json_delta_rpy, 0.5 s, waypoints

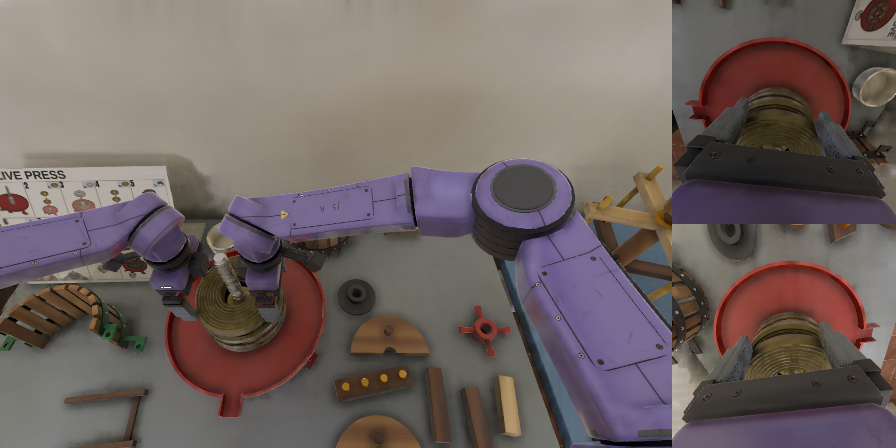R 409 118 187, -1 -1 -100, -100 0 1, 94. L 412 272 187, 1 1 -100, 100 -1 1, 94. Base. Head 0 52. Camera 126 1 761, 62 0 -79, 0 -100 0

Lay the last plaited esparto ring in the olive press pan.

{"right": {"position": {"x": -0.2, "y": 3.9, "z": -12.8}, "rotation": {"roll": 0.7, "pitch": -0.7, "yaw": 0.1}}, "left": {"position": {"x": -1.0, "y": -3.8, "z": -12.9}, "rotation": {"roll": -0.7, "pitch": 0.2, "yaw": 0.0}}, "head": {"pan": 0.1, "tilt": -0.1}}
